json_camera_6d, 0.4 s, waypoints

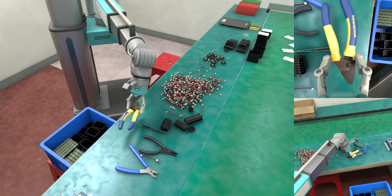R -45 43 761, -18 94 29, -91 -27 32, 44. Camera 1343, -1 -76 -65
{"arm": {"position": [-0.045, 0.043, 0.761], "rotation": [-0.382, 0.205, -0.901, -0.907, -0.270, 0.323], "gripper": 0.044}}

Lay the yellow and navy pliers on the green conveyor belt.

{"arm": {"position": [0.044, 0.067, 0.732], "rotation": [-0.285, 0.231, -0.930, -0.949, -0.204, 0.240], "gripper": 0.034}}
